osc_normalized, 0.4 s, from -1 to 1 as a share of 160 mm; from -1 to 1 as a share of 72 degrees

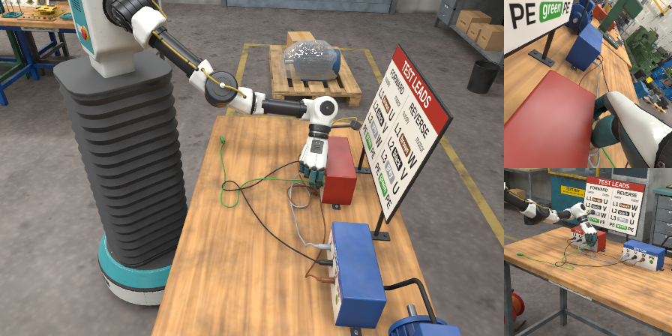R 288 -717 55, -1 1 -100, -78 -63 0, 6, tips 9 36 124, 24 58 126, 5 58 126, -10 42 56, -22 41 51. Base. Camera -412 -1291 780, 49 62 -61, 80 -60 2

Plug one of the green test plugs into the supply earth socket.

[-0.058, 0.036, -0.018, 0.003, 0.005, 0.072, 1.00, 0.000, 0.000, 0.000, 0.000, 0.000, 0.000, 0.000, 0.000, 0.000, 0.000, 0.000, 0.000, 0.000, 0.000, 0.000, 0.003, -0.002, 0.001]
